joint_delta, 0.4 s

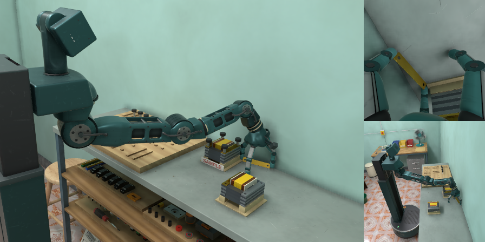R joints 15 76 32 -17 -71 -155, 715 -199 16, 0 -1 -100, -77 63 -1, 124, tips 0 -73 153, 57 33 154, -62 36 153. Torso joints 465. Base. Camera -315 -943 665, 61 71 -36, 77 -64 5

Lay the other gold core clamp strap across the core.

R503492531504482499491t500505501i501499500m505492501
